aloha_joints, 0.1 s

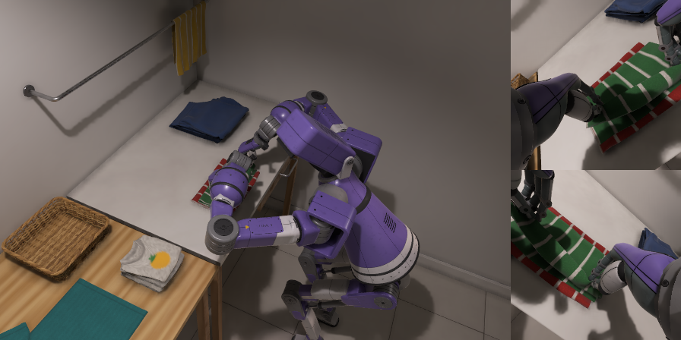R joints 130 49 -84 127 72 -85 71, 474 -103 877, -16 1 -99, 98 14 -16, 0, tips 13 45 122, 23 53 125, 2 54 126, -13 47 122. L joints 133 45 -86 123 72 -84 72, 492 87 887, -14 0 -99, -98 13 14, 0, tips 20 -52 120, 26 -61 127, 5 -48 122, -13 -51 122. Torso joints 267. Base. Camera -20 1036 2032, 27 -67 -69, -90 -42 5
[2.320, 0.779, -1.499, 2.142, 1.253, -1.471, 1.249, 0.00, 0.020, -0.052, 0.120, 0.026, -0.061, 0.127, 0.005, -0.048, 0.122, -0.013, -0.051, 0.122, 2.273, 0.850, -1.469, 2.212, 1.253, -1.477, 1.240, 0.00, 0.013, 0.045, 0.122, 0.023, 0.053, 0.125, 0.002, 0.054, 0.126, -0.013, 0.047, 0.122, 0.267, 0.000, 0.000, 0.000]

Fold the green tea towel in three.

[2.322, 0.781, -1.497, 2.143, 1.256, -1.473, 1.248, 0.00, 0.020, -0.074, 0.107, 0.019, -0.036, 0.116, 0.005, -0.045, 0.120, -0.013, -0.051, 0.122, 2.277, 0.850, -1.470, 2.224, 1.235, -1.482, 1.250, 0.00, 0.019, 0.073, 0.106, 0.019, 0.032, 0.115, 0.004, 0.042, 0.119, -0.013, 0.047, 0.122, 0.267, 0.000, 0.000, 0.000]
